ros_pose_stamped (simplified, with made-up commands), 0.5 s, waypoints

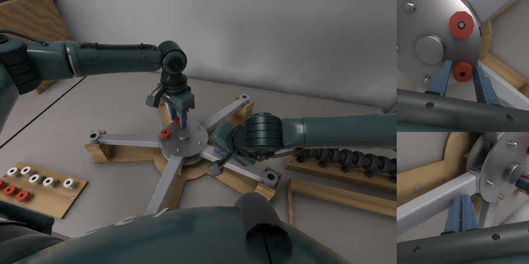R 412 41 102, 38 37 -85, 17 87 45, 2. L 491 189 104, 0 0 -100, 54 84 0, 37. Base. Head 15 49. Camera 102 19 527, 63 17 -75, 26 -97 0
right_pose: {position: {x: 0.4125, y: 0.0411, z: 0.1022}, orientation: {x: 0.127, y: 0.953, z: 0.216, w: 0.168}}
right_gripper: {position: 0.0017}
left_pose: {position: {x: 0.4914, y: 0.1894, z: 0.1037}, orientation: {x: -0.279, y: -0.960, z: -0.001, w: 0.001}}
left_gripper: {position: 0.0369}
base: {forward: 0.0000, left: 0.0000, turn_left: 0.000}
head: {pan: 0.261, tilt: 0.857}

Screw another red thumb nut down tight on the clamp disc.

right_pose: {position: {x: 0.4128, y: 0.0399, z: 0.0863}, orientation: {x: 0.131, y: 0.956, z: 0.207, w: 0.160}}
right_gripper: {position: 0.0065}
left_pose: {position: {x: 0.4930, y: 0.1896, z: 0.1028}, orientation: {x: 0.290, y: -0.957, z: 0.002, w: 0.004}}
base: {forward: 0.0000, left: -0.0003, turn_left: 0.000}
